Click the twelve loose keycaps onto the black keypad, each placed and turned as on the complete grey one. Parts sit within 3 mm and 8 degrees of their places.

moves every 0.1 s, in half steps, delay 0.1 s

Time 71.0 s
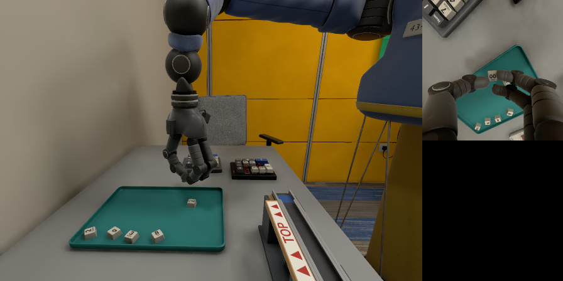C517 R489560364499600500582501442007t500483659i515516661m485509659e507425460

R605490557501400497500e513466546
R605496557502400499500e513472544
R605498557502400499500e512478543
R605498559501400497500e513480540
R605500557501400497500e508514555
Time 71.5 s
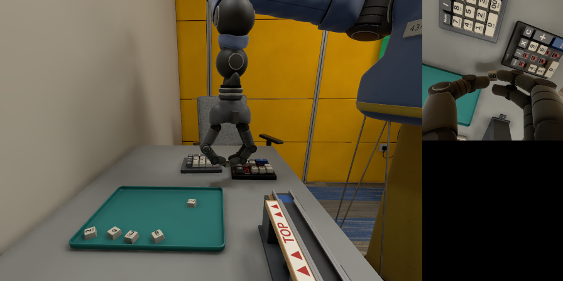C517 R516557380499600500595501530007t500483659i515516661m485509659e510416472

R605502557501400497500e506530555
R600508556502402499500
R593510553502408499500
R572514537502432499500
R545514522502458499500e498530518
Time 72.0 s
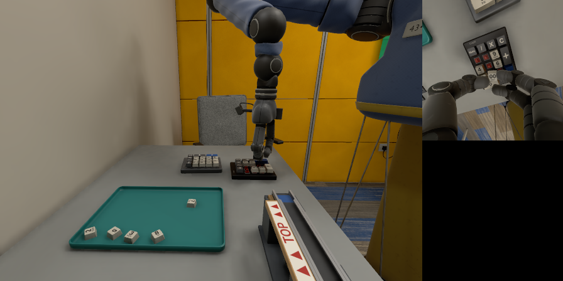C517 R542559395500600499535501594007t500483659i515516661m485509659e512418483

R521510511501480497500e500528517
R508502503501494497500e501516515
hold
hold
R503502497
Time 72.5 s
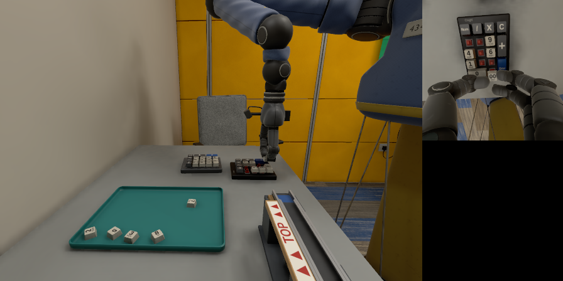C517 R547561399501600500516500599007t500483659i515516661m485509659e512422485

R501506497t500504498i500495498m500499500
R502510499t500501499i500498499m500499500
R502510499t500499500i500501500m500501500
R502508499t500497500i500502500m500503500
R504504499t500496500i500504500m500505500
